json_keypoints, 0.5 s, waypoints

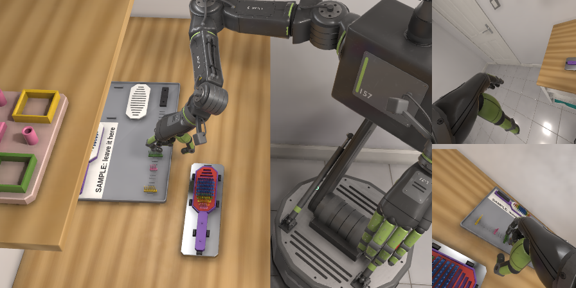R 482 -351 66, 1 0 -100, 66 -75 1, 30, tips 16 15 107, 16 78 108, 6 43 74, -10 41 65, -21 39 59. L 463 200 352, 0 0 -100, -100 0 0, 96, tips 15 12 123, 21 -106 124, 4 -106 125, -13 -107 122, -28 -104 102. Base. Camera 938 279 1087, -43 -44 -79, -70 71 -1
{"right": {"points": [480.7, -351.1, 185.6, 465.6, -331.7, 65.5, 498.7, -369.6, 65.8], "thumb": [16.2, 15.2, 107.2], "index": [16.4, 77.9, 107.9], "middle": [6.1, 43.1, 73.6], "ring": [-9.6, 40.6, 65.4], "little": [-21.0, 39.2, 59.2]}, "left": {"points": [463.3, 199.8, 472.2, 405.1, 199.7, 352.3, 521.1, 199.8, 352.1], "thumb": [15.0, 12.0, 123.1], "index": [21.1, -105.6, 124.2], "middle": [4.0, -106.2, 125.3], "ring": [-12.5, -106.9, 121.5], "little": [-28.1, -104.4, 102.2]}, "base": [0.0, 0.0, 0.000]}

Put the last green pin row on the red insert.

{"right": {"points": [491.1, -413.8, 157.7, 475.5, -395.0, 37.6, 508.4, -432.0, 37.8], "thumb": [16.1, 15.2, 107.2], "index": [16.4, 78.1, 107.9], "middle": [6.1, 43.1, 74.2], "ring": [-9.6, 40.6, 65.2], "little": [-21.2, 39.3, 58.8]}, "left": {"points": [463.7, 200.1, 471.5, 405.5, 200.0, 351.6, 521.5, 200.0, 351.4]}, "base": [0.0, 0.1, 0.000]}
